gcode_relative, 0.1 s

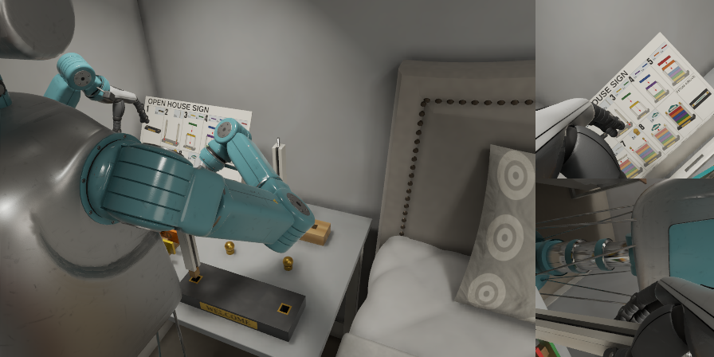R 337 -4 1016, 0 63 -77, -100 0 0, 24, tips 16 26 124, 24 65 125, 6 65 126. L 479 237 1123, 0 0 -100, -100 0 0, 96, tips 15 12 123, 21 -106 124, 4 -106 125. Base. Camera -274 -567 1613, 74 38 -55, 42 -90 -6

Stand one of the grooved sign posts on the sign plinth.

T1 G91 G1 X0.0 Y0.0 Z0.0 A0.0 B0.0 C0.0 S9.5
